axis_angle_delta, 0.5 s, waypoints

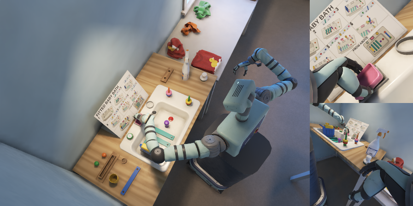R 268 -427 209, -21 38 -90, 87 50 0, 56, tips 13 5 105, 18 73 105, 4 73 106. L 608 337 124, 10 -6 -99, -96 -26 -9, 44, tips 13 -9 104, 18 -65 105, 3 -65 105. Base. Camera -5 644 1597, 37 -29 -88, -72 -69 -8

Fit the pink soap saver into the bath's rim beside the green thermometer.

right position: 0.0 0.0 0.0; gripper: 5.6; thumb: 0.0 0.0 0.0; index: 0.0 0.0 0.0
left position: 0.3 -0.3 -0.9; rotation: 0.51 0.86 0.00 7.0; gripper: 2.9; thumb: 0.1 -1.8 -0.3; index: -0.1 1.3 -0.3; middle: 0.0 0.8 -0.2
base: 0.0 0.0 0.0
